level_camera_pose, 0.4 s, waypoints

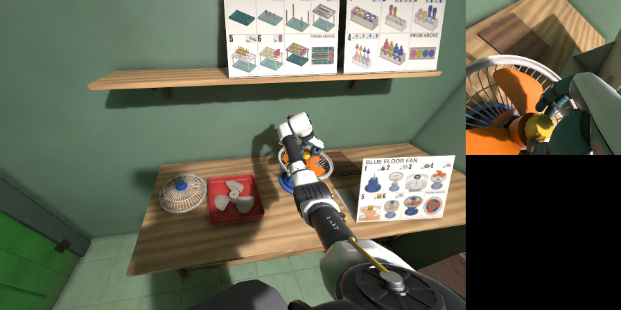R 369 493 599, 0 100 0, 98 0 21, 36, tips 14 20 124, 23 71 125, 5 71 125, -10 42 58, -22 41 52. Base. Camera 703, 0 63 77, 100 0 0
R592623400500600500598500521036t500500500i500500500m500500500r500500500l500500500 B500500500

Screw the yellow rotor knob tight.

R592623399500600500547500588037t501501500i500501500m501501500r500500505l501498507
